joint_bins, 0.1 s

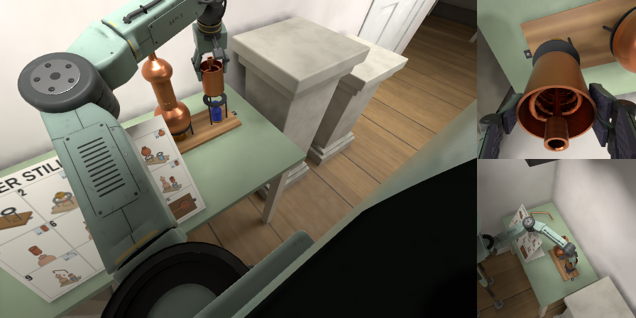R joints -7 107 84 77 -93 -90 -55, 779 -337 226, 26 -8 -96, 27 96 0, 75. Torso joints 608. Base. Camera 216 -43 588, 48 -35 -81, -58 -81 0

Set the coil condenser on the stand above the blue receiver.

128 128 128 128 128 128 128 139 128 128 128 128
